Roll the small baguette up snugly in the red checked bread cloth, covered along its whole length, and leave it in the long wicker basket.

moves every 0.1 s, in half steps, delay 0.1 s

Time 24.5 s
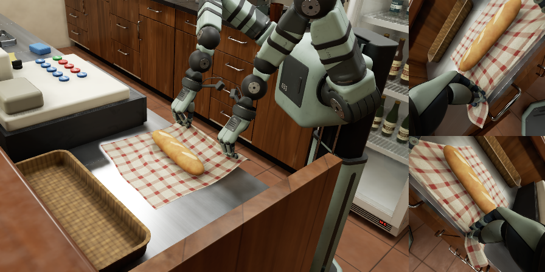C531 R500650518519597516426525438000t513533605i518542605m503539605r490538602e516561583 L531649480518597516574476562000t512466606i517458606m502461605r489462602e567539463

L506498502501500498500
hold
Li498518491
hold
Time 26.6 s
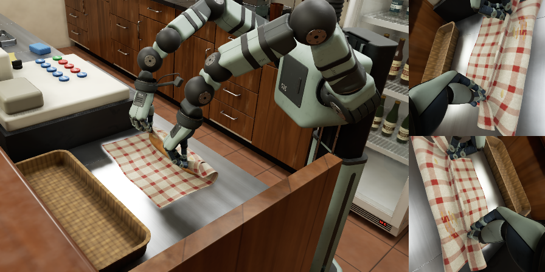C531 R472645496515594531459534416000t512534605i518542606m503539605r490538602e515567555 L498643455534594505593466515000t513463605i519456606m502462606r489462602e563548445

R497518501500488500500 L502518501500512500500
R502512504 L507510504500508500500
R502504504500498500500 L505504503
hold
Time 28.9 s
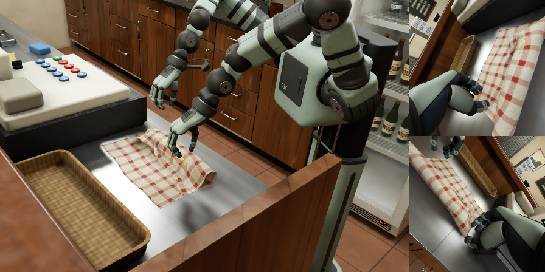C531 R484635520501600501425501433022t513522604i518556606m503557605r490557602e519561597 L499636460504600498595497530023t512478604i518443606m504443605r489443602e569541450

L515494520491478528500
L515494520492480526500
L513494516493484522500
L509496511497492512500
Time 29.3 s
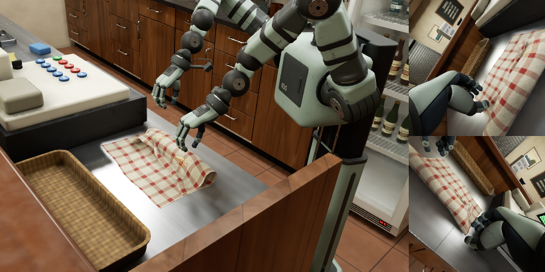C531 R484635521500600500424500435022t513522604i518556606m503557605r490557602e520561599 L501635465484598490587519545023t512478604i518443606m504443605r489443602e568539463

R503498499
hold
hold
hold
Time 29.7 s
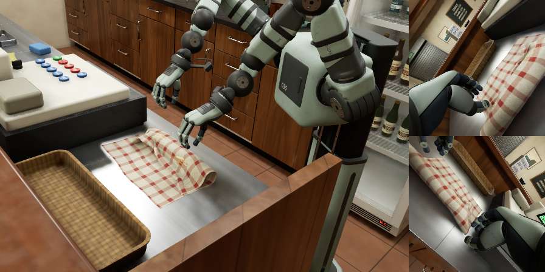C531 R484635522500600500424500435022t513522604i518556606m503557605r490557602e520561599 L502634466479597488585524548023t512478604i518443606m504443605r489443602e567539468

hold
Le493504488
Le486514464
L502500501e479526442
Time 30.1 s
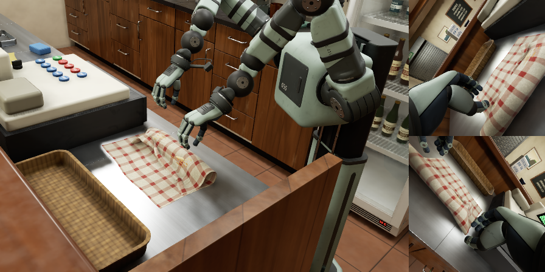C531 R484635522500600500424500435022t513522604i518556606m503557605r490557602e520561599 L502634466479597488585524547023t512478604i518443606m504443605r489443602e567539467

Le475532437
Le476536440
L499498504499502504500t500502500i500497500m500498500r500497500e476532460
L494498520496504509500t500506500i500494500m500494500r500494500e478514507
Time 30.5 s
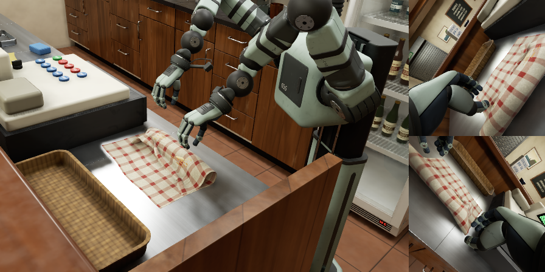C531 R484635521500600500424500435022t513522604i518556606m503557605r490557602e520561599 L502634466480597488585524548023t512478604i518443606m504443605r489443602e562545454

L488500535494506513500t500509500i500491500m500491500r500491500e475506548
L483502549492508516500t500511500i500489500m500489500r500489500e475502580
L479502556491510520500t500512500i500489500m500489500r500489500e479504602
L476502556490510522500t500512500i500489500m500489500r500489500e479514602
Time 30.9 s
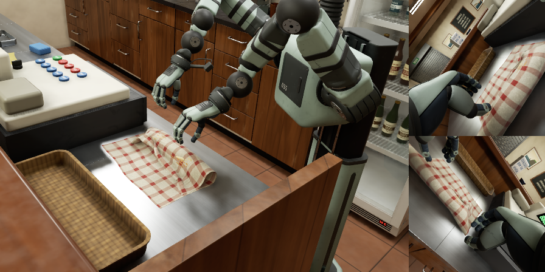C531 R485635521500600500424500435022t513522604i518556606m503557605r490557602e520561599 L499635473470594485584533543040t512486604i518434606m504434605r489434603e557547463

L480508551491508520500t500512500i500489500m500489500r500489500e474530584
L487526537494506515500t500512500i500489500m500489500r500489500e463548555
L494544523496506509500t500511500i500492500m500488500r500490499e454560529
L499558509t500509499i500491499m500490500r500492499e452568513
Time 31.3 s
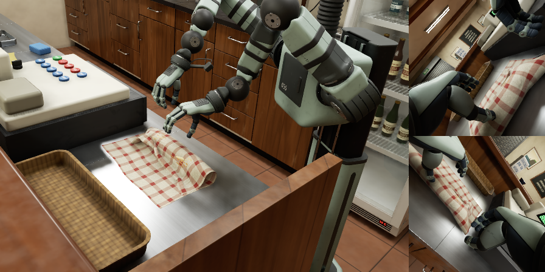C531 R485635522500600500424500435022t513522604i518556606m503557605r490557602e520561599 L493637484456588480580548535069t512501605i518420606m503420606r489420603e551553481

L497560498r500493500e459564504
L486544485e477540501
L479522478e494512498
L479492478502500501500
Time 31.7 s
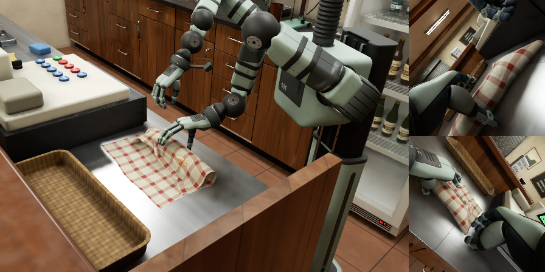C531 R484635521500600500424500435022t513522604i518556606m503557605r490557602e520561599 L491649483454587480580550534081t512510603i518413605m503411606r489410602e543565483

L477470480
L479462481
L477462480
L472468476
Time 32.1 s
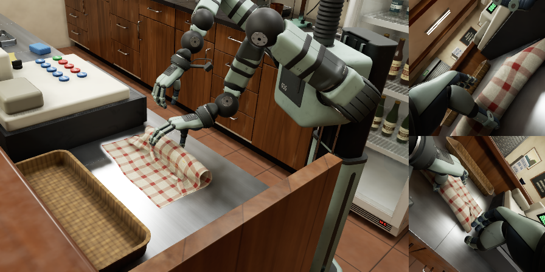C531 R484635522500600500424500435022t513522604i518556606m503557605r490557602e520561599 L485645479454587480580550534081t512510603i518413605m503411606r489410603e545560477

L469474474
L467480470
L467486470
L467492470
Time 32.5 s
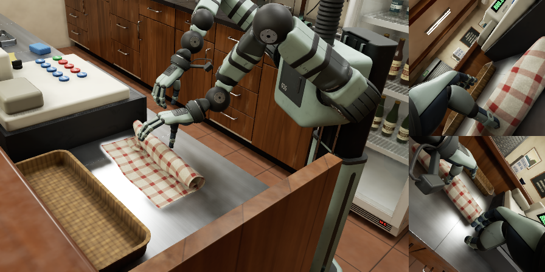C531 R484635522500600500424500435022t513522604i518556606m503557605r490557602e520561599 L478639474454587481580550534081t512510603i518413605m503411606r489410603e548557469

L466500472
L469510474
L471514475
L468516473
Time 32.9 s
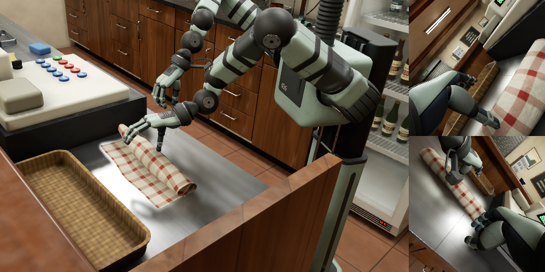C531 R484635522500600500424500435022t513522604i518556606m503557605r490557602e520561599 L470639467454587480580550534081t512511603i518413605m503411606r489410603e547558464

L466508472t501500500
L472490474t501499500
L485474483499500502500
L516466508
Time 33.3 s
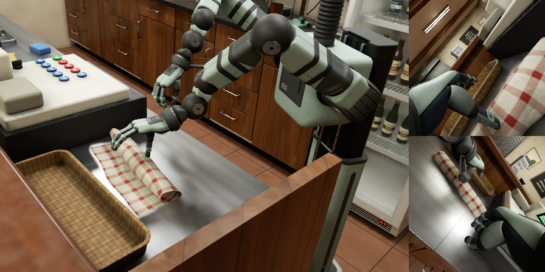C531 R485635522500600500424500435022t513522604i518556606m503557605r490557602e520561599 L463639462455587481580549534081t513511603i518413605m503411606r489410603e546560460

L547470534
L562482544
L557496541
L534504525
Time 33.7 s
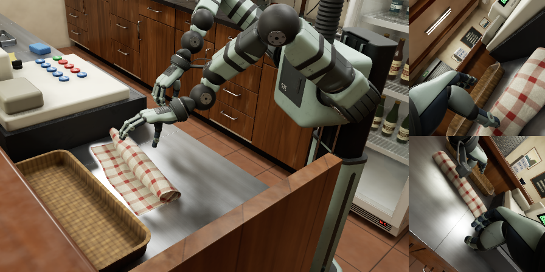C531 R485635521500600500424500435022t513522604i518556606m503557605r490557602e520561599 L471634467454587480580550534081t513510603i518413605m503411606r489410603e550555463

L515504510
hold
hold
hold
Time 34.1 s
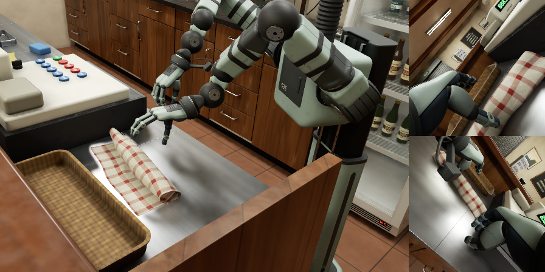C531 R484635522500600500424500435022t513522604i518556606m503557605r490557602e520561599 L475635471454587480580550534081t513510603i518413605m503411606r489410603e550554467

hold
hold
hold
hold
hold
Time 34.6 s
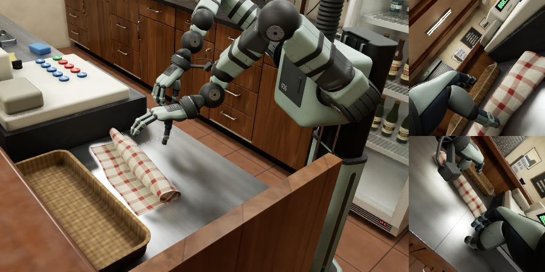C531 R484635522500600500424500435022t513522604i518556606m503557605r490557602e520561599 L475634471454587480580550534081t513510603i518413605m503411606r489410603e550554467

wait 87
L498508492503488492500
L494520484507478486500
L492532483508478484500
L492542483507480486500
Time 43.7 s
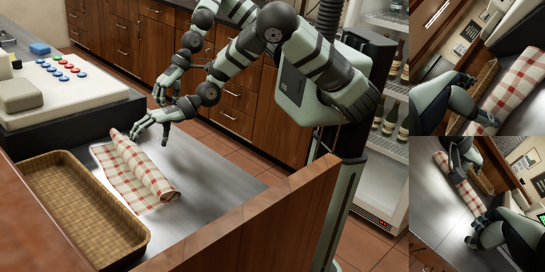C531 R485635522500600500424500435022t513522604i518556606m503557605r490557602e520561599 L474637469461590479579545542081t513510603i518413605m503411606r489410603e549556467

L493548486503488492500
L496550492501496498500
L498542496
L499532497
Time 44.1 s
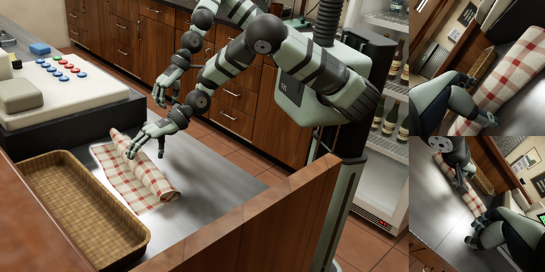C531 R484635522500600500424500435022t513522604i518556606m503557605r490557602e520561599 L472648466469593479578537551081t513510603i518413605m503411606r489410603e544563468

L501518498
hold
hold
Lt500501500i500498499
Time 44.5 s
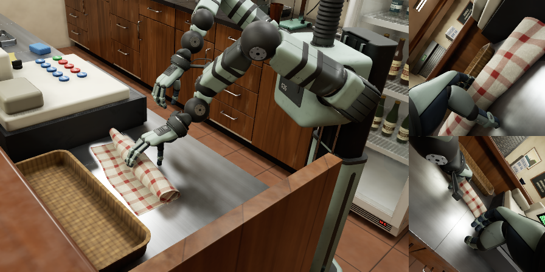C531 R485635522500600500424500435022t513522604i518556606m503557605r490557602e520561599 L472652466469593479578538551081t513510603i518412605m503411606r489410603e542566469

Lt500494502i500501501m500501500r500502500
Lt500490502i500505501m500505500r500505500
Lt500491501
Li500507500r500504500
Lt500497500i500506501m500504500r500504500
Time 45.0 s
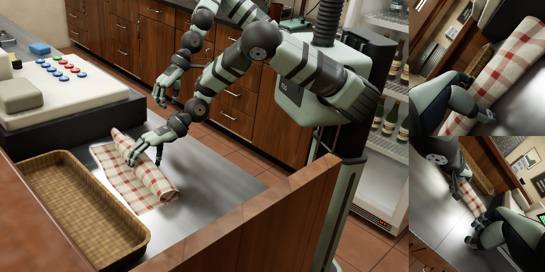C531 R484635522500600500424500435022t513522604i518556606m503557605r490557602e520561599 L472652466469593479578538551076t513502605i518414605m503414606r489414603e542567468

Lt500496500i500506501m500504500
Lt500495500i500507501m500504500r500504500
Li500505500m500504500r500504500
Lt500495500i500504500m500504500r500504500
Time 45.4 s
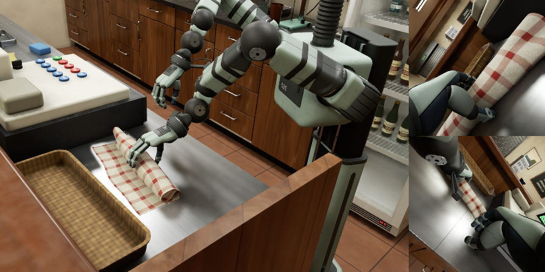C531 R484635522500600500424500435022t513522604i518556606m503557605r490557602e520561599 L472652466469593479578538551066t513498605i518419606m504419606r489418603e542567469

Lt500495500i500504500m500504500r500504500
Li500506500m500505500r500504500
Lr500504500
Lt500499500i500501500r500504500
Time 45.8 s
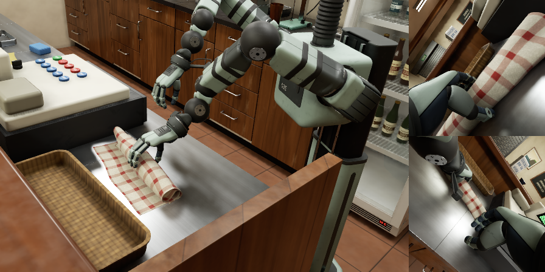C531 R484635522500600500424500435022t513522604i518556606m503557605r490557602e520561599 L472652466469593479578538551063t513497604i518421605m504422606r489423602e542567469

Lm500505499r500504500
Lt499499500r500504500
Lm500505500r500504500
Lm500505500r500505500
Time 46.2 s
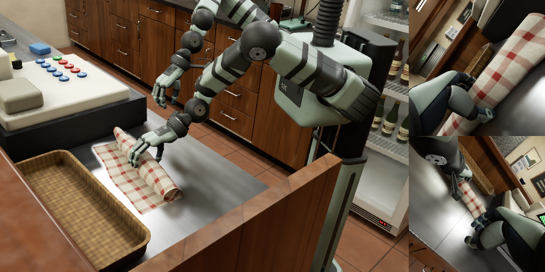C531 R484635522500600500424500435022t513522604i518556606m503557605r490557602e520561599 L472652466469593479578538551063t513499604i518422605m503424605r489425602e542567469

Lm500505500
Lm500505500
Lm500505500r501505500
hold
Lm500505500
Lt499497500
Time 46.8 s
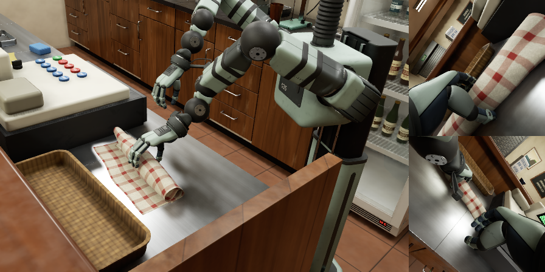C531 R484635522500600500424500435022t513522604i518556606m503557605r490557602e520561599 L472652466469593479578538551064t513501604i518422605m503427605r489427602e542567469

Li500502501m500501500r500503500
Lt499492501i500504501
Lt500488501i500506501m500503500
Lt500485501i499507500m500504500
Lr501501500
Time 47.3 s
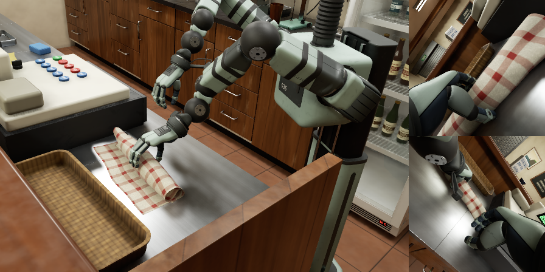C531 R484635522500600500424500435022t513522604i518556606m503557605r490557602e520561599 L472652466469593479578538551062t513500604i518425606m503426605r489427602e542567469

hold
hold
hold
hold
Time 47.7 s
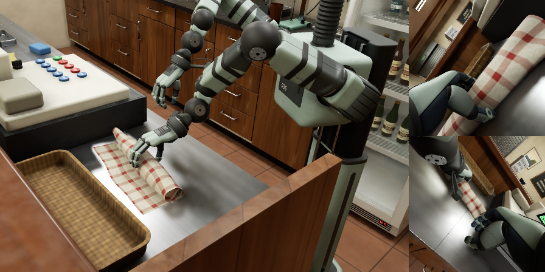C531 R484635522500600500424500435022t513522604i518556606m503557605r490557602e520561599 L472652466469593479578538551061t513499605i517425606m503426606r490426602e542567469

L502500497
hold
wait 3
L503498499504498493500
L503496499510498485500
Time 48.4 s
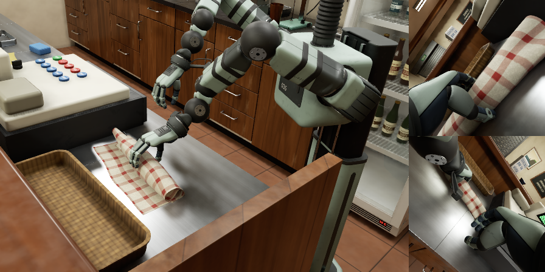C531 R484635522500600500424500435022t513522604i518556606m503557605r490557602e520561599 L472652466469593479578538551060t514499605i517425606m503426606r490426602e542567468

L504494501515496478500r500501500
L507492500518494474500
L506492502520494470500e506498466
L506494502521494469500
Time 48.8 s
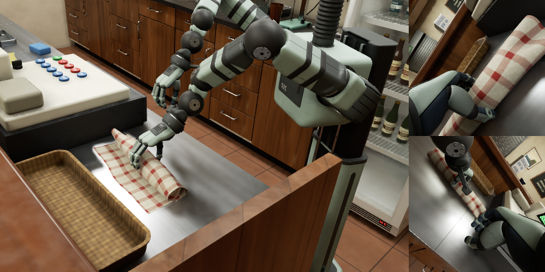C531 R484635521500600500424500435022t513522604i518556606m503557605r490557602e520561599 L473652466482597487580523555060t514498605i517425606m503426606r490426602e544564464

L507496500521494469500
L506496502523496470500
L506498502523494470500
L506500502522494471500
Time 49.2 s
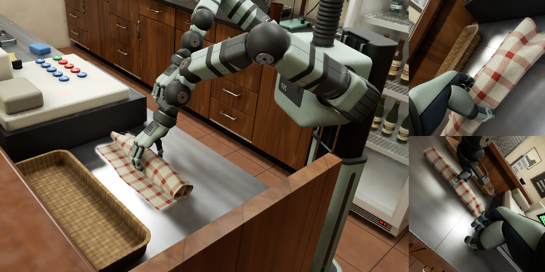C531 R484635521500600500424500435022t513522604i518556606m503557605r490557602e520561599 L475651467508599506579490560059t514498605i517425606m503426606r489426602e544565458

L506502502520496475500
L504500501516496480500
L504500501509498487500
L506500499503498495500
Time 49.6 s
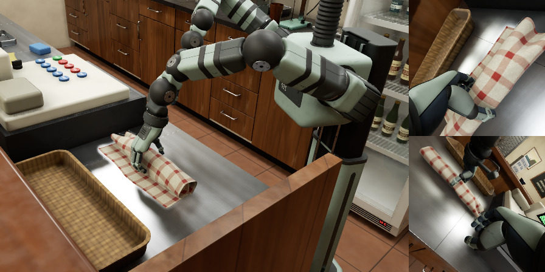C531 R484635521500600500424500435022t513522604i518556606m503557605r490557602e520561599 L476651468527594522573466559059t514498605i517425606m503426606r489426602e542569458

hold
L503498499500500500500
L503498499
hold
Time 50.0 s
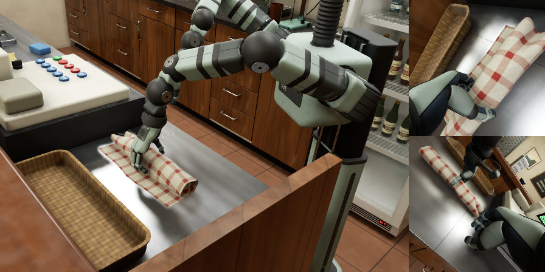C531 R484635522500600500424500435022t513522604i518556606m503557605r490557602e520561599 L476652468529593523572463559059t514498605i517425606m503426606r489426602e542570458

L503500499i500505500
Lt499493501i500501501m500499500r500497500
Lt499505500i500492500m500491500r500489500
Lt499512499i500489500m500485500r500485500
Lt499514498i501489499m500486500
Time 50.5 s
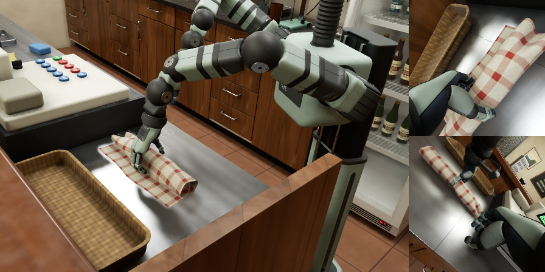C531 R484635522500600500424500435022t513522604i518556606m503557605r490557602e520561599 L476652468529593523572463559062t513498605i517423606m503424606r489422603e542570458

Lt500509498i501493498r500493499
Lm501493499
Lr500499500
L502500497i500497499m501494498
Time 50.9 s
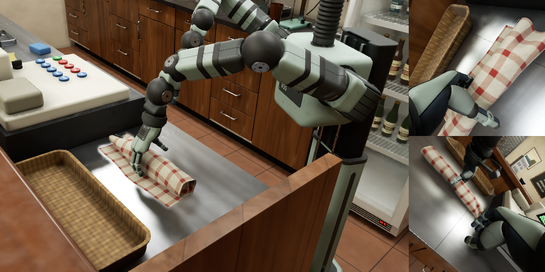C531 R485635522500600500424500435022t513522604i518556606m503557605r490557602e520561599 L476651469529593523572463559081t513511603i518413605m503414606r489410602e542570458

L499488494m500494498
L496476492499500502500m500494498
L496464495492504512500m500499500
L498456496485510526500m500502501
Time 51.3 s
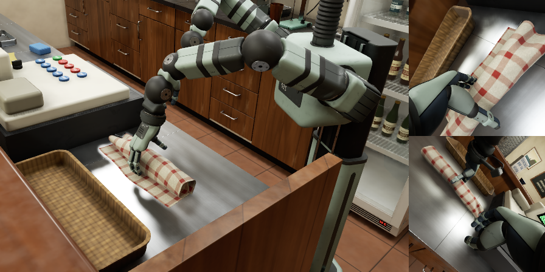C531 R484635521500600500424500435022t513522604i518556606m503557605r490557602e520561599 L475649468528593523572463559081t513511603i518411604m504408604r489410602e542569459

L504458498477514540500m500503501
L511462502472516549500
L512468511470516552500
L513472516470516552500
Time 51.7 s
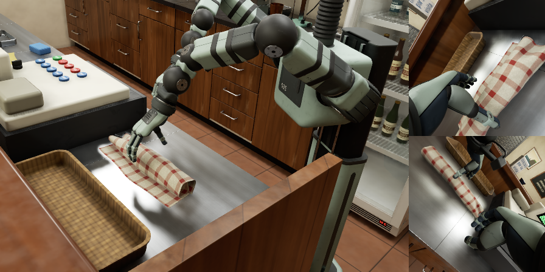C531 R485635521500600500424500435022t513522604i518556606m503557605r490557602e520561599 L475640467503600505583495555081t513511603i518411604m504410605r489410602e549558456

L515478520470518552500
L514482522472516549500e492498543
L512486518480512537500
L508492513487508523500
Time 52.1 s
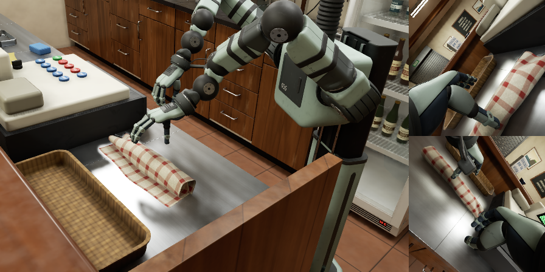C531 R484635522500600500424500435022t513522604i518556606m503557605r490557602e520561599 L476635471464592483582539541081t513511603i518411604m504410605r489410602e551554463

L504496505493504510500
L504500501
L504500498
hold
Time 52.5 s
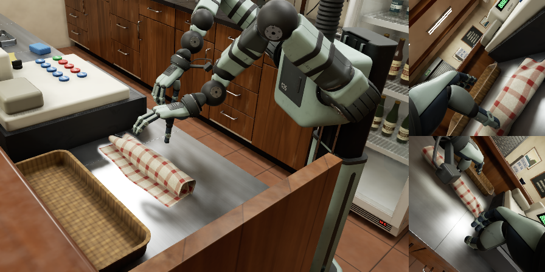C531 R484635522500600500424500435022t513522604i518556606m503557605r490557602e520561599 L476634472454587479579550535081t513511603i518411604m504410605r489410602e550554468

L501502498
L501518498500496500500
L501536498500494500500
L500554500500492500500
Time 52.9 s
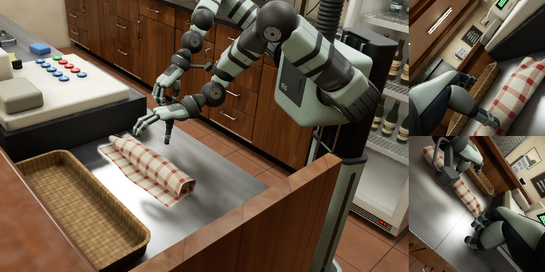C531 R485635521500600500424500435022t513522604i518556606m503557605r490557602e520561599 L476636472455587479579550536081t513511603i518411604m504410605r489410602e548556469

L498562496500492500500
L487550487502494501500
L480530477
L480502477
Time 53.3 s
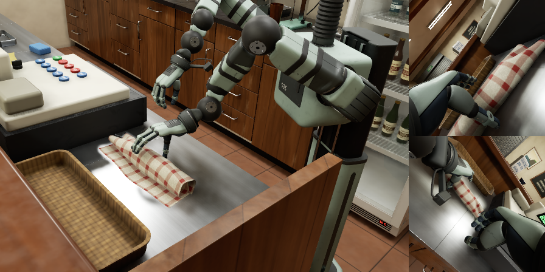C531 R484635522500600500424500435022t513522604i518556606m503557605r490557602e520561599 L474648471456587476577550541081t513511603i518411604m504410605r489410602e542565472

L481476478
L481462478
L479462478
L475466476
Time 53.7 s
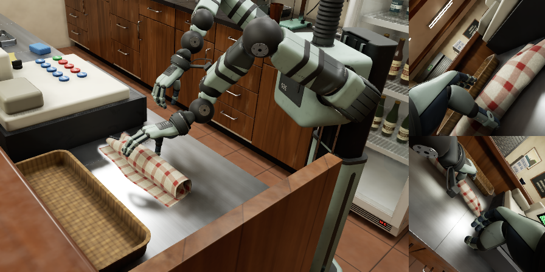C531 R484635522500600500424500435022t513522604i518556606m503557605r490557602e520561599 L469645466456587477576550541081t513511603i518411604m504410605r489410602e543564468

L473472472
L471478468t500499500
L468482469500498500500
L474484475503494495500
